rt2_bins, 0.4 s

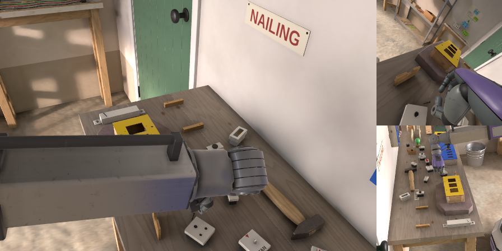R 701 -5 43, 0 1 -100, -8 100 1, 0, tips 17 35 104, 19 60 105, 6 37 87, -8 31 78, -19 33 70. Base. Camera 481 -378 601, 37 70 -62, 90 -44 3

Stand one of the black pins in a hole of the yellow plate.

0 128 128 120 127 128 183 255 128 128 128 128 128 128 128 128 128 128 128 128 128 128 128 128 128 128
